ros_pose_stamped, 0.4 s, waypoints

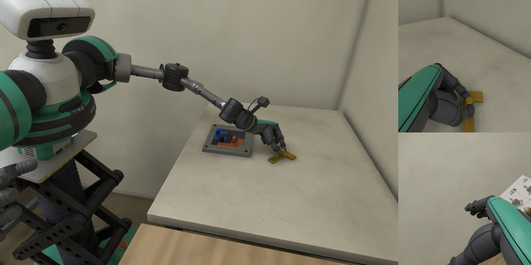R 382 -406 295, 73 67 16, 57 -72 40, 96, tips 15 -12 123, 21 106 124, 4 106 125, -13 107 122, -28 104 102. L 733 173 28, 60 -27 -75, -42 -91 -1, 4, tips 15 -31 125, 16 -57 126, 6 -44 74, -10 -40 66, -21 -39 59. Base. Camera 640 -580 475, -21 85 -48, 97 24 0
right_pose: {position: {x: 0.3824, y: -0.4060, z: 0.2954}, orientation: {x: -0.543, y: -0.357, z: -0.751, w: 0.123}}
right_gripper: {position: 0.0960}
right_thumb: {thumb_x: 0.0149, thumb_y: -0.0119, thumb_z: 0.1231}
right_index: {index_x: 0.0211, index_y: 0.1056, index_z: 0.1242}
right_middle: {middle_x: 0.0039, middle_y: 0.1062, middle_z: 0.1253}
right_ring: {ring_x: -0.0126, ring_y: 0.1067, ring_z: 0.1216}
right_little: {little_x: -0.0281, little_y: 0.1044, little_z: 0.1022}
left_pose: {position: {x: 0.7334, y: 0.1733, z: 0.0281}, orientation: {x: 0.915, y: -0.200, z: 0.343, w: 0.072}}
left_gripper: {position: 0.0043}
left_thumb: {thumb_x: 0.0150, thumb_y: -0.0313, thumb_z: 0.1246}
left_index: {index_x: 0.0160, index_y: -0.0573, index_z: 0.1265}
left_middle: {middle_x: 0.0063, middle_y: -0.0439, middle_z: 0.0742}
left_ring: {ring_x: -0.0102, ring_y: -0.0403, ring_z: 0.0659}
left_little: {little_x: -0.0211, little_y: -0.0386, little_z: 0.0591}
base: {forward: 0.0000, left: 0.0000, turn_left: 0.000}

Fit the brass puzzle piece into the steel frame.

right_pose: {position: {x: 0.3825, y: -0.4059, z: 0.2953}, orientation: {x: -0.543, y: -0.357, z: -0.751, w: 0.123}}
left_pose: {position: {x: 0.7340, y: 0.1733, z: 0.0374}, orientation: {x: 0.915, y: -0.203, z: 0.341, w: 0.075}}
left_gripper: {position: 0.0000}
left_thumb: {thumb_x: 0.0161, thumb_y: -0.0474, thumb_z: 0.1194}
left_index: {index_x: 0.0189, index_y: -0.0408, index_z: 0.1200}
left_middle: {middle_x: 0.0063, middle_y: -0.0440, middle_z: 0.0700}
left_ring: {ring_x: -0.0102, ring_y: -0.0404, ring_z: 0.0617}
left_little: {little_x: -0.0203, little_y: -0.0398, little_z: 0.0554}
base: {forward: 0.0000, left: -0.0003, turn_left: 0.000}
